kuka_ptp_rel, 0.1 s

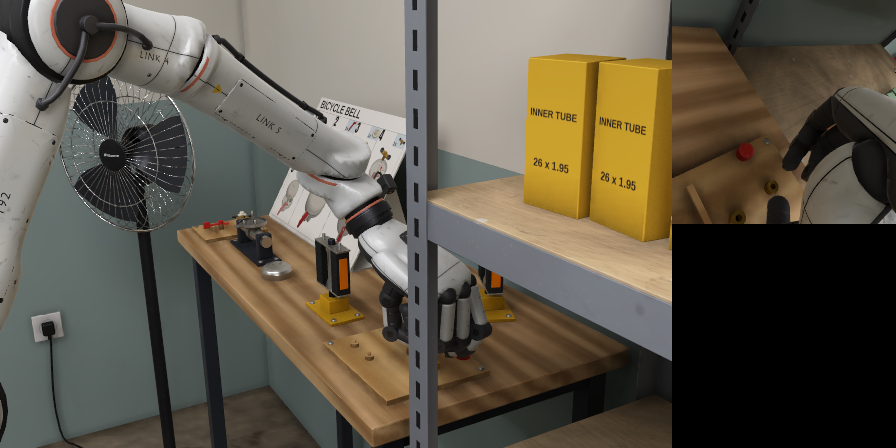R joints 2 24 100 -63 68 89, 642 -147 29, 1 0 -100, 11 -99 0, 19, tips 23 36 155, 25 90 156, 9 62 104, -14 57 93, -30 56 84. Torso joints 441. Camera -137 -647 506, 73 62 -30, 64 -77 -4

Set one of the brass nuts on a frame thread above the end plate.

PTP_REL {A1 0.03, A2 0.05, A3 -0.06, A4 0.00, A5 -0.02, A6 -0.02}
GRIP(15.0)
SET_thumb({thumb_x 0.5, thumb_y 1.4, thumb_z -0.3})
SET_index({index_x 0.1, index_y -1.0, index_z -0.7})
SET_middle({middle_x -0.5, middle_y -0.1, middle_z -1.0})
SET_ring({ring_x 0.0, ring_y 0.0, ring_z -1.4})
